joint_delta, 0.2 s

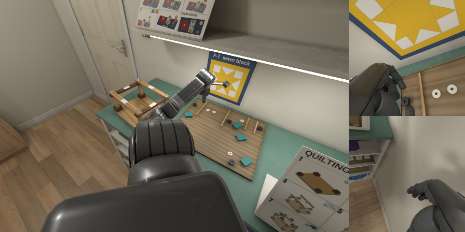R joints 119 101 -112 137 -105 83 -133, 277 -376 204, -25 4 -97, 95 -16 -26, 96, tips 15 -12 123, 21 106 124, 4 106 125, -13 107 122, -28 104 102. L joints -5 51 37 85 23 -80 35, 313 722 101, -1 0 -100, -43 -90 0, 19, tips 17 -23 107, 17 -71 108, 6 -43 74, -10 -40 66, -22 -39 60. Torso joints 365. Base. Head 79 44. Camera 6 82 621, 14 71 -69, 98 -19 0

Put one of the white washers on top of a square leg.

R500501500501500500500500 L572483411422452554546501t501500500i500500500m500500500r500500500l500500500 B500500500
